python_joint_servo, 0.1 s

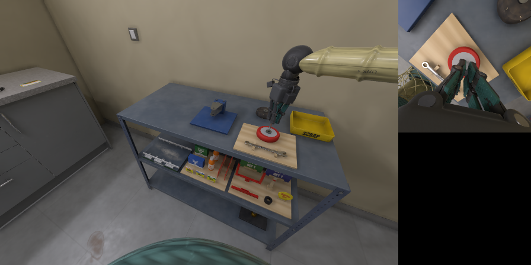R joints 125 38 65 102 116 83 32, 726 -131 114, 0 1 -100, 41 -91 -1, 8. Torso joints 468. Camera 131 24 467, 73 23 -64, 30 -96 0
arm.servo_j([2.174, 0.656, 1.135, 1.775, 2.027, 1.441, 0.563])
arm.gripper.move(0.008)
torso.move(0.468)

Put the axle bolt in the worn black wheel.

arm.servo_j([2.166, 0.625, 1.140, 1.691, 2.039, 1.466, 0.515])
arm.gripper.move(0.000)
